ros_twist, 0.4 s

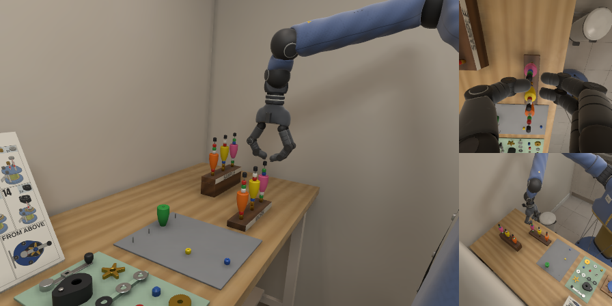R 747 -178 169, 0 0 -100, -88 -47 0, 15, tips 0 -20 159, 15 18 160, -15 18 160. Base. Camera 43 453 393, 81 -54 -22, -54 -84 7

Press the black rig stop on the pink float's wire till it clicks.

twist: {linear: {x: -0.007, y: -0.009, z: -0.028}, angular: {x: 0.00, y: 0.00, z: 0.00}}
gripper: {position: 0.016}
thumb: {thumb_x: 0.000, thumb_y: 0.000, thumb_z: 0.000}
index: {index_x: 0.000, index_y: 0.000, index_z: 0.000}
middle: {middle_x: 0.000, middle_y: 0.000, middle_z: 0.000}
cmd_vel: {linear: {x: 0.000, y: 0.000}, angular: {z: 0.000}}
